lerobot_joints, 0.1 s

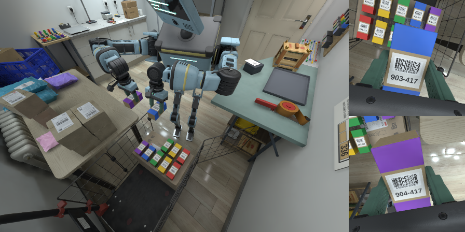R joints 132 51 -97 113 104 -91 74, 451 -233 987, -6 2 -100, -23 -97 -1, 51. L joints 123 6 -86 91 -96 90 -108, 494 -58 991, 21 -5 -98, -23 -97 0, 51. Torso joints 400. Base. Camera 900 189 1490, -60 -21 -77, -31 95 -2
{"right_j1.pos": 132.0, "right_j2.pos": 51.1, "right_j3.pos": -97.0, "right_j4.pos": 113.0, "right_j5.pos": 103.9, "right_j6.pos": -91.1, "right_j7.pos": 74.5, "right_grip.pos": 46, "left_j1.pos": 123.5, "left_j2.pos": 5.8, "left_j3.pos": -86.5, "left_j4.pos": 91.2, "left_j5.pos": -95.9, "left_j6.pos": 90.2, "left_j7.pos": -107.9, "left_grip.pos": 46, "t1.pos": 399.8, "forward.pos": 0.0, "left.pos": 0.0, "turn_left.pos": 0.0}

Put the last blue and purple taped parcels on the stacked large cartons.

{"right_j1.pos": 132.1, "right_j2.pos": 50.9, "right_j3.pos": -97.0, "right_j4.pos": 113.0, "right_j5.pos": 103.9, "right_j6.pos": -91.2, "right_j7.pos": 74.6, "right_grip.pos": 44, "left_j1.pos": 123.5, "left_j2.pos": 6.1, "left_j3.pos": -86.4, "left_j4.pos": 91.5, "left_j5.pos": -95.9, "left_j6.pos": 90.2, "left_j7.pos": -107.9, "left_grip.pos": 44, "t1.pos": 399.8, "forward.pos": 0.0, "left.pos": -9.1, "turn_left.pos": -2.3}
